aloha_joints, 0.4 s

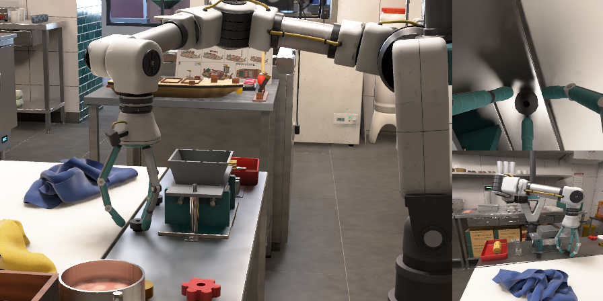R joints 106 3 -103 75 -77 80 -70, 531 148 869, 0 0 -100, 76 -64 0, 42, tips 0 -27 200, 24 14 199, -24 13 200. Torso joints 267. Base. Camera 83 1391 1309, 22 -95 -23, -97 -23 2
[1.854, 0.059, -1.800, 1.309, -1.349, 1.405, -1.230, 0.24, 0.000, -0.027, 0.200, 0.024, 0.014, 0.199, -0.024, 0.013, 0.200, 0.267, 0.000, 0.000, 0.000]

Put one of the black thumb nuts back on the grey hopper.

[1.851, 0.060, -1.802, 1.311, -1.352, 1.400, -1.227, 0.16, 0.000, -0.021, 0.200, 0.019, 0.011, 0.199, -0.018, 0.011, 0.200, 0.267, 0.000, 0.000, 0.000]
